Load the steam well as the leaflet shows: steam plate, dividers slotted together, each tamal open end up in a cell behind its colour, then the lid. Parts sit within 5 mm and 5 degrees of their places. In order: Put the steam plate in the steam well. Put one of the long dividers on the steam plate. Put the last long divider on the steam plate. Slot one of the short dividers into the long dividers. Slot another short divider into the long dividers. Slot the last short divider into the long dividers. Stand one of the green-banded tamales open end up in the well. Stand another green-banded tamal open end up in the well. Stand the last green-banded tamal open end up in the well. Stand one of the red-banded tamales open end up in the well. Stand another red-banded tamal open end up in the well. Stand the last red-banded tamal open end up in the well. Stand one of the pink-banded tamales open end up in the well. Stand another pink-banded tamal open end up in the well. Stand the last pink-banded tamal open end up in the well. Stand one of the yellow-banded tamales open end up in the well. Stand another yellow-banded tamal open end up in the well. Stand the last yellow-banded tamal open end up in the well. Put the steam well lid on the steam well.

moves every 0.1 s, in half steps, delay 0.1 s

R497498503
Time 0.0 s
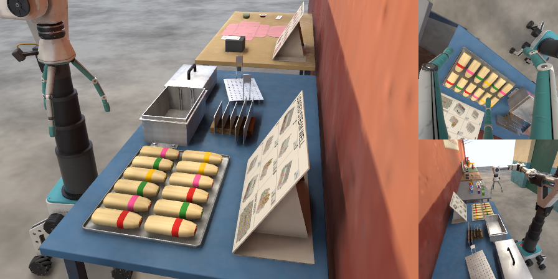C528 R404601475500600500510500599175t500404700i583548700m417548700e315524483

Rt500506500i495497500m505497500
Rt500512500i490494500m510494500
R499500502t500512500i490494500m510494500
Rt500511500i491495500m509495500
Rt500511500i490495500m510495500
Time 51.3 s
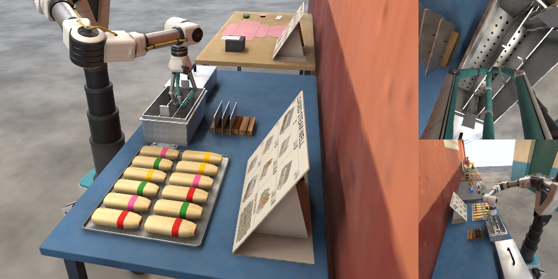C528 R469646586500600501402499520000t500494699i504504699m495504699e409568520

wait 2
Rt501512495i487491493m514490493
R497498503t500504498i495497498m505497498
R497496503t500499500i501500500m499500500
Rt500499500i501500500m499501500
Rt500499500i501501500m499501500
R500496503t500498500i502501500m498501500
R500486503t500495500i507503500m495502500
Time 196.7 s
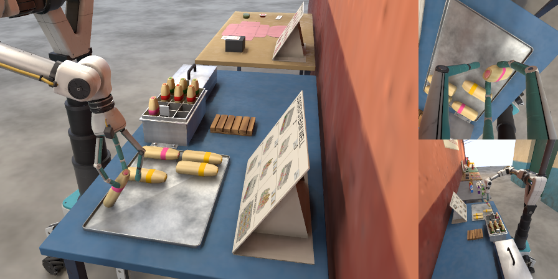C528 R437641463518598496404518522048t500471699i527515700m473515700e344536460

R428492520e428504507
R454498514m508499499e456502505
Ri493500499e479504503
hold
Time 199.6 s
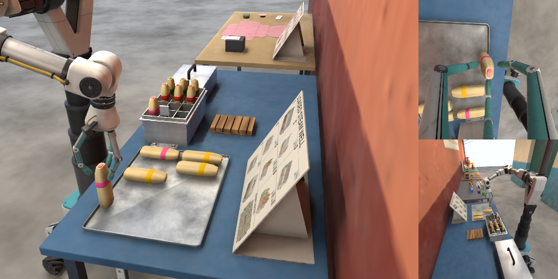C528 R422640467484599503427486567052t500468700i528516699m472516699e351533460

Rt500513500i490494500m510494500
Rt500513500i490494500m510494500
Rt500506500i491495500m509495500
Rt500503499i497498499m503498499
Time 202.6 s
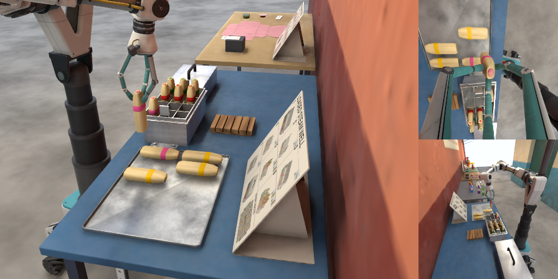C528 R443608524484599503427486567025t500482699i517511699m483510699e386516470

R544466630500500500500e593474564
R546470631e592476571
R544478627e588486573
R542486620e581494572
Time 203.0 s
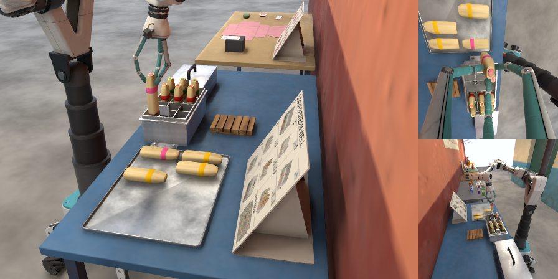C528 R450602545483599502427486567025t500482699i517511699m483510699e403512481

R533496597e563500559
R522504569e543504542
R510504538
hold
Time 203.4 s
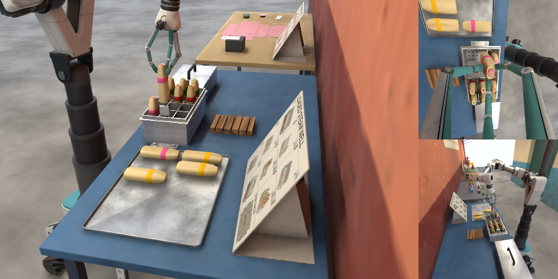C528 R457601563483599502427486567025t500482699i517511699m483510699e415511493

hold
hold
Rt500513496i482487492m518491493
hold
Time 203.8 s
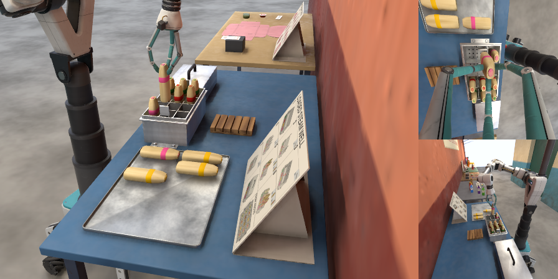C528 R457602564484599503427486567025t500482699i517511699m483510699e416511494

R500504503
R502516504
R502540504
R502568504498498499500
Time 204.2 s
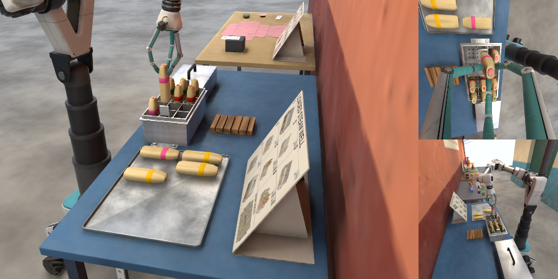C528 R457603564484599503427486567025t500482699i518510699m484510698e416511494

R502592504i481489492m516490494
R500608503
R499610504
R499604504501500498500
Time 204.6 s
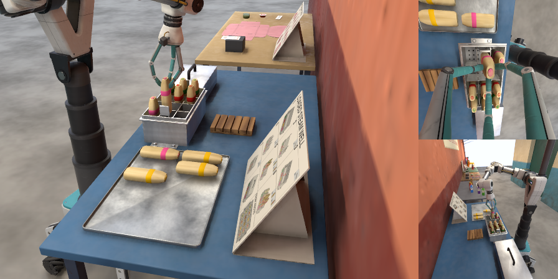C528 R458619564484599502427486567025t500482699i517510699m484510698e420521495

R500582503
R499556502
R499530502
hold
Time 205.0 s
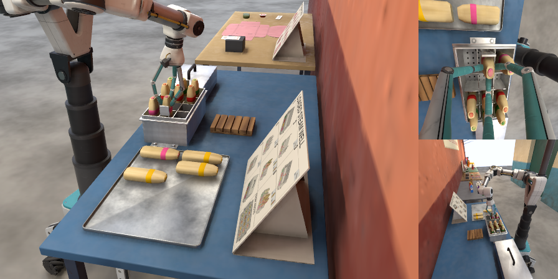C528 R458632565484599503427486567025t500482699i517510699m484510698e422528495

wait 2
R500500503t500506498i490494497m509495497
R500498503t500499500i500500501m500500501
Ri501500500m499500500
Rt500499500i501501500m499501500
Rt500498500i501501499m498501499
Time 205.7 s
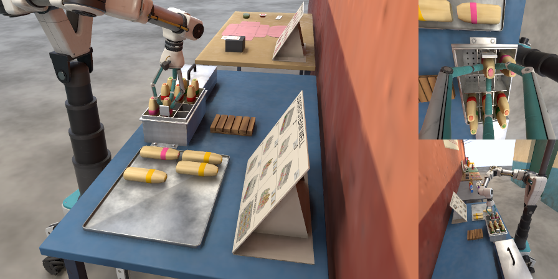C528 R458633565484599503427486567031t500480699i520512699m482512699e422528495

R497496503t500498500i502501500m498501500
R497484503t500494500i505502500m495502500
R499466502t500496500i503501500m497501500e494476498
R500444500498498499500t500491501i507504501m493503501
R500430497500496497500t500489501i508505501m491505501
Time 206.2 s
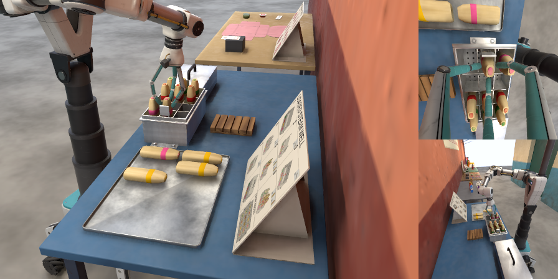C528 R458630565485599503427487567040t500474699i524514699m478513699e422527495

R500428479499490489500t500491500
R501434456497482479500i503502500
R502452436495476472500m498501500
R503470426492470467500
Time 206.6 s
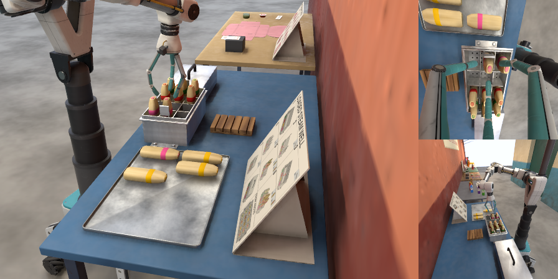C528 R459619560492600501422493562059t500464699i531518700m470518700e417519492

R504494422490470465500
R504514422490468465500
R504538422487470466500
R502560423487470466500
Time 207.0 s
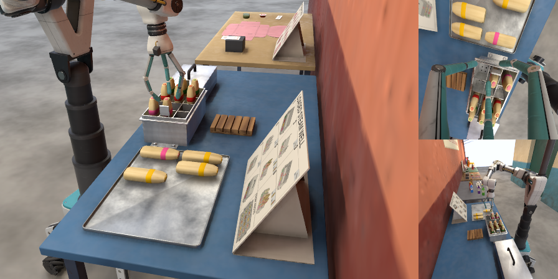C528 R461619546512599497412512547060t500464699i531518700m469518700e405515482

R503584426486470467500e452532461
R503600432485472469500
R503610442485476474500
R502610454487482478500
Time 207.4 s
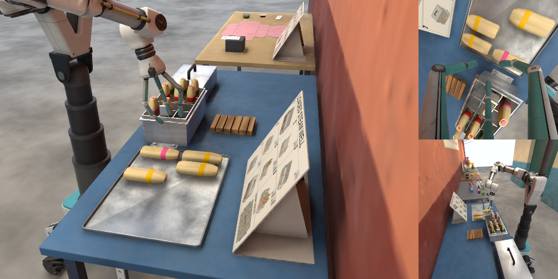C528 R463633533532595493410532530060t500464699i531518700m469518700e397519475

R502590467490488484500
R500566479493492489500e498544493
R501534490
hold
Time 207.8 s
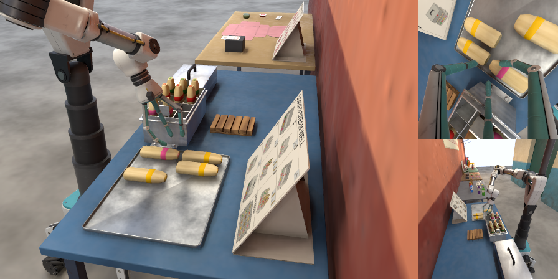C528 R464647527540591491411541521060t500464699i531518700m469518700e395530472

hold
hold
hold
R497510503498500499500
R497526503
